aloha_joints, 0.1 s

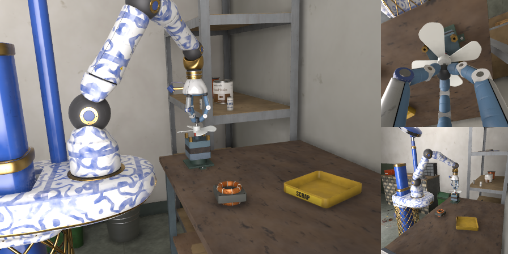R joints 0 26 44 103 -21 60 12, 425 250 180, 0 -1 -100, 76 65 0, 15, tips 0 -15 145, 12 7 146, -14 9 146. Torso joints 513. Base. Camera 117 -959 420, 22 95 -21, 97 -24 -5
[0.003, 0.456, 0.776, 1.790, -0.370, 1.048, 0.208, 0.10, 0.000, -0.015, 0.145, 0.012, 0.007, 0.146, -0.014, 0.009, 0.146, 0.513, 0.000, 0.000, 0.000]

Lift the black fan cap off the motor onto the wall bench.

[0.008, 0.443, 0.782, 1.774, -0.357, 1.073, 0.198, 0.18, 0.000, 0.013, 0.127, -0.021, -0.013, 0.116, 0.020, -0.014, 0.116, 0.513, 0.000, 0.000, 0.000]
